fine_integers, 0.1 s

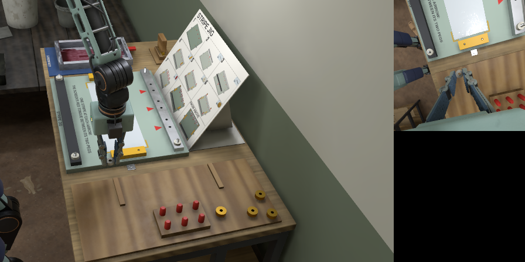R 402 -135 100, 0 13 -99, 100 0 0, 20. Base. Camera 241 -1023 943, 32 71 -63, 94 -32 12
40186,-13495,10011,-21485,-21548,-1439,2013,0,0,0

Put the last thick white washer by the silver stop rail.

42599,-7944,10062,-21474,-21526,-1514,0,-3,5,0
